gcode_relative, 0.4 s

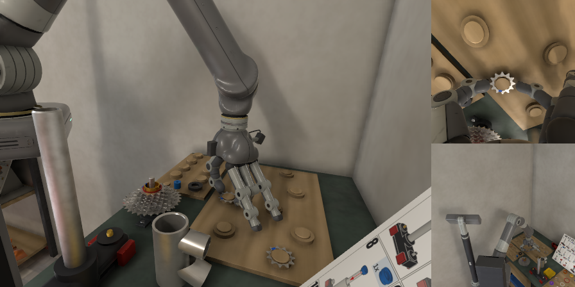R 516 -249 20, 0 1 -100, 15 -99 -1, 49, tips 0 -37 159, 30 124 158, 0 35 161, -30 124 157. Camera 259 -678 320, 43 85 -31, 90 -44 4

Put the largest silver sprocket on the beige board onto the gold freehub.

G91 G1 X0.0 Y0.0 Z0.0 A0.0 B0.0 C0.0 S39.3
M100 (thumb) 0.0 5.1 -0.9
M100 (middle) 0.0 -5.1 -0.9
